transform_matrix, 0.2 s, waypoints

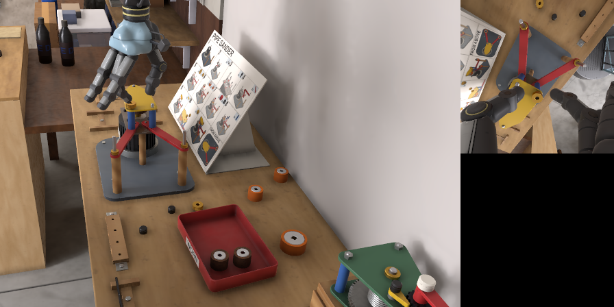R 617 -82 1079, 1 -1 -100, -98 18 -1, 45, tips 0 -35 176, 30 122 159, 0 33 178, -30 116 164. Camera -220 -833 1572, 75 43 -51, 53 -84 7
matrix: -0.183 -0.983 0.006 0.617 -0.983 0.183 -0.010 -0.082 0.009 -0.008 -1.000 1.079; gripper: 0.045; thumb: 0.000 -0.035 0.176; index: 0.030 0.122 0.159; middle: 0.000 0.033 0.178; ring: -0.030 0.116 0.164

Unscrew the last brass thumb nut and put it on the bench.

matrix: -0.424 -0.906 0.005 0.622 -0.906 0.424 -0.003 -0.057 0.000 -0.005 -1.000 1.079; index: 0.030 0.125 0.156; ring: -0.030 0.121 0.160
